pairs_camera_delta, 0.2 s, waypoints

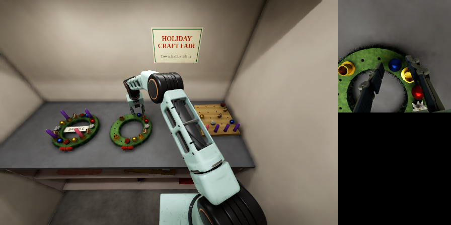R -224 2 910, -7 56 82, 93 -26 26, 53. Base. Camera 726, 0 -70 -72

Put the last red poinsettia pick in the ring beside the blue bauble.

position x=+9 y=-25 z=-25 rotation rx=+0.0 ry=+0.2 rz=+0.2 | base forward=+0 left=+0 turn_left=+0.0
